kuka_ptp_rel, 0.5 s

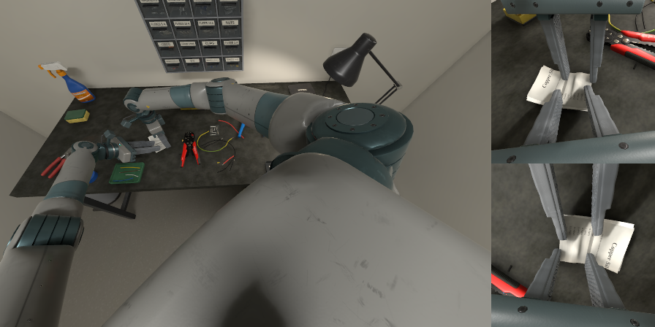R joints 65 17 -76 58 -114 82 -36, 735 -150 13, 1 1 -100, 97 -26 1, 40. L joints 58 2 -61 33 102 -60 -82, 748 -97 23, 1 -77 -64, -100 -2 0, 36. Torso joints 784. Camera 98 -49 691, 32 -36 -87, -74 -67 0

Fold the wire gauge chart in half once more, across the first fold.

R: PTP_REL {A1 0.06, A2 -0.19, A3 -0.08, A4 -0.24, A5 -0.05, A6 -0.01, A7 -0.12}
R: GRIP(33.6)
L: PTP_REL {A1 0.01, A2 -0.03, A3 0.01, A4 -0.08, A5 0.02, A6 -0.02, A7 -0.05}
L: GRIP(36.0)
